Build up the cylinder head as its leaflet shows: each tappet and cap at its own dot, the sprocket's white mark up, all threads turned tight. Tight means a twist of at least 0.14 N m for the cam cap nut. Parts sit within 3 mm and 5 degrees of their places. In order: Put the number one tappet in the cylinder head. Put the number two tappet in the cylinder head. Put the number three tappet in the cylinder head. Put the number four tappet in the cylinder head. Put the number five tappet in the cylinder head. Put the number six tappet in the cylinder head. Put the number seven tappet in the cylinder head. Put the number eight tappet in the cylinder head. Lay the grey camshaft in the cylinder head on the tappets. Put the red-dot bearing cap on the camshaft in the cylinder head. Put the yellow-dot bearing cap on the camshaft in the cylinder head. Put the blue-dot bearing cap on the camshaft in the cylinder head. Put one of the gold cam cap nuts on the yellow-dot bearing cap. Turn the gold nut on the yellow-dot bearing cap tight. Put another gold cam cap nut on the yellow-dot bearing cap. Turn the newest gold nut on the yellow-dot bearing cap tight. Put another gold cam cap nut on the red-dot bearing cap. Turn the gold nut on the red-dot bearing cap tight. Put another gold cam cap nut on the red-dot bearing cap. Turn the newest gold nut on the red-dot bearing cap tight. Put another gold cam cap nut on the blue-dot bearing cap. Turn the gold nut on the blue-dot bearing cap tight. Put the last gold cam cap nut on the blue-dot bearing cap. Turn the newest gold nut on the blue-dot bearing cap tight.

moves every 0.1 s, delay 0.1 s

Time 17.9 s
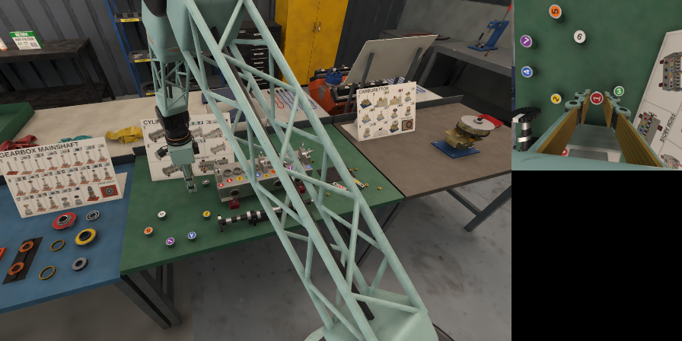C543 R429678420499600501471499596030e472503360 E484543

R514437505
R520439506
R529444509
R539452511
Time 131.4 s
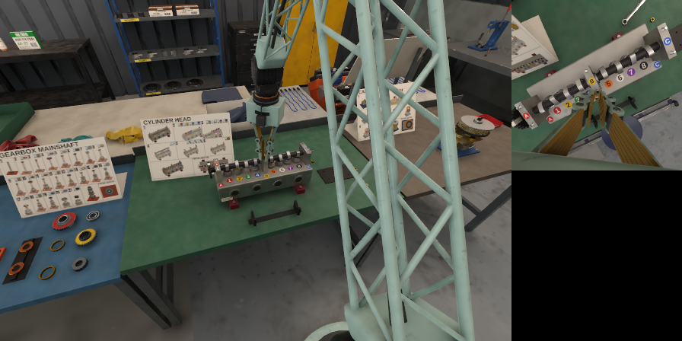C543 R508650433500600500594500467012e524477356 E484543

R502501504
R502500506
R502500505
R501502503
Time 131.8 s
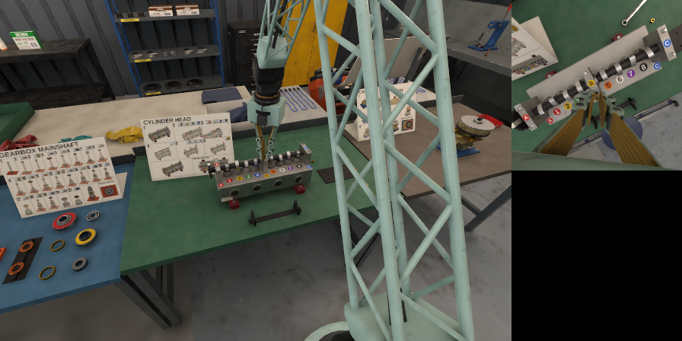C543 R509650434500600500594500467012e525478357 E484543

R500504502
R500504501
R500503500
R500503500
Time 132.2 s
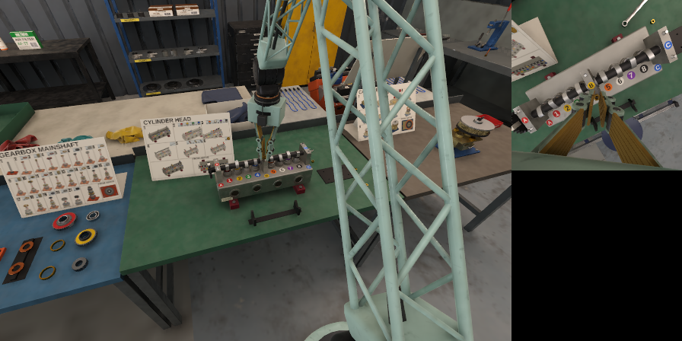C543 R509651435500600500594500467012e525479358 E484543

R500504500500502500500
R500503500500517500500
R500501500500533500500
R500501500500540500500
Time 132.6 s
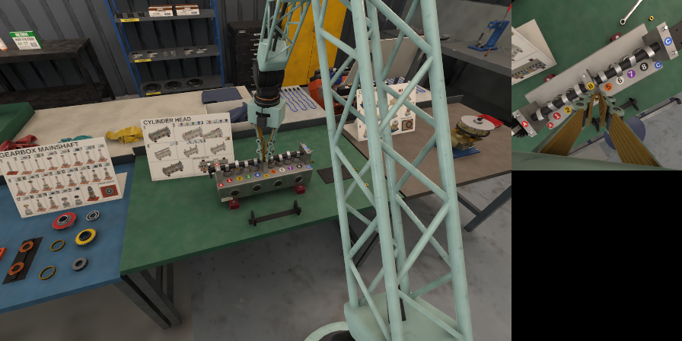C543 R509653435500600500590500457012e525479359 E484543

R500501500501541500500
R500501500501541500500
R500501500500541500500
R500501500500541501500
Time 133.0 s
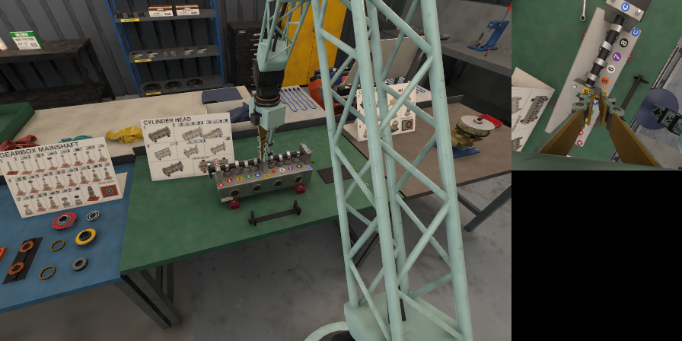C543 R509653435501600501542500409012e525479359 E484543

R500501500500541500500
R500501500500541500500
R500501500500541500500
R500501500500541501500
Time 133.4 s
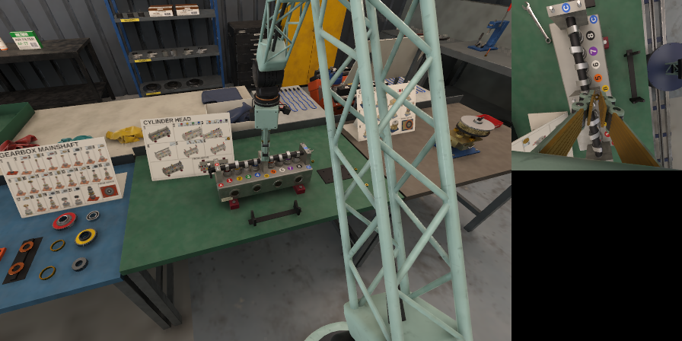C543 R509653435501600500481500402012e524479359 E484543

R500501500500541500500
R500501500500541500500
R500501499500541500500
R500501499500541500500
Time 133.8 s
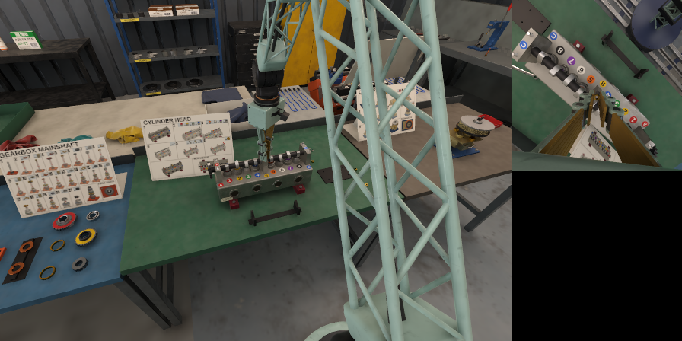C543 R509653435501600500428500431012e525479359 E484543

R500501499500541500500
R500501499500541500500
R500501499500541500500
R500501499500541500500
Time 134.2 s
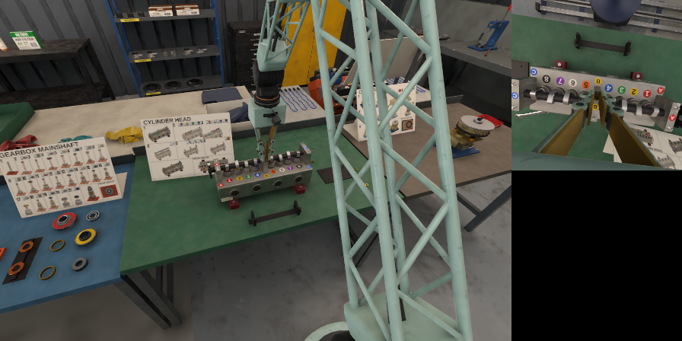C543 R509653435501600500401501486012e525479359 E484543

R500501499500541500500
R500501499500541500500
R500501499500541500500
R500501499500542500500
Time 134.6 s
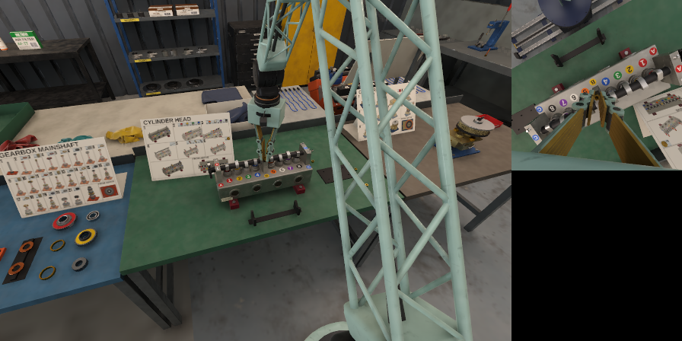C543 R509653435500600500408500539012e525479359 E484543

R500501500500542500500
R500501500500541500500
R499501500500541500500
R499501500500541500500
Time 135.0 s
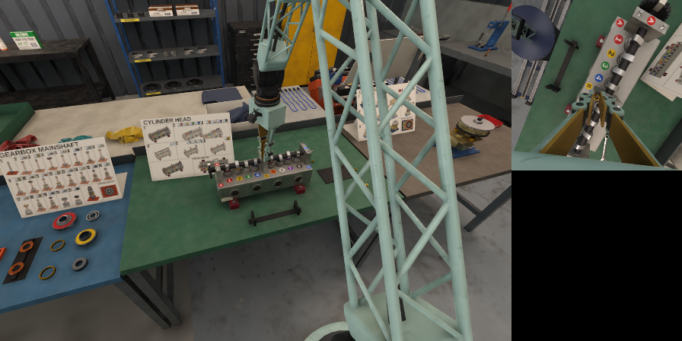C543 R509653435500600500456500590012e525479359 E484543

R499501500500541501500
R500501500500541501500
R500501500500541500500
R499501500500541500500
